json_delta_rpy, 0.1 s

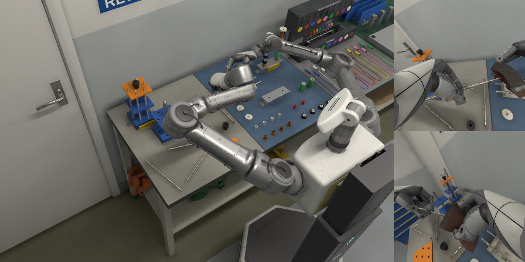R 650 -12 201, -50 67 -54, 81 59 -2, 36, tips 13 20 135, 25 73 136, 7 71 136, -11 78 132. L 601 100 215, 14 -23 -96, -86 -50 0, 0, tips 18 -43 123, 20 -59 124, 7 -48 68, -11 -47 60. Base. Camera -315 826 1362, 52 -34 -78, -54 -84 1

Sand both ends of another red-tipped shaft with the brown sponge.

{"right": {"position": {"x": 11.4, "y": 7.3, "z": -0.3}, "grip": 0.20}, "left": {"position": {"x": 0.4, "y": 0.2, "z": -0.3}}, "base": {"forward": -0.1, "left": 0.0, "turn_left": 0.0}}
